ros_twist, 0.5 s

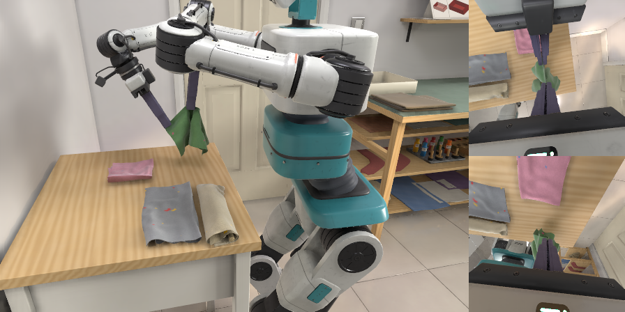R 418 -145 938, -47 -7 -88, 14 -99 0, 2. L 342 -154 989, 15 -7 -99, 13 -99 9, 2. Base. Camera 292 841 1270, -7 -91 -41, -100 8 0

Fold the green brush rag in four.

right_twist: {linear: {x: 0.000, y: 0.000, z: 0.000}, angular: {x: 0.00, y: 0.00, z: 0.00}}
right_gripper: {position: 0.000}
left_twist: {linear: {x: 0.000, y: 0.001, z: 0.005}, angular: {x: 0.00, y: -0.01, z: 0.00}}
left_gripper: {position: 0.016}
cmd_vel: {linear: {x: 0.000, y: 0.000}, angular: {z: 0.000}}
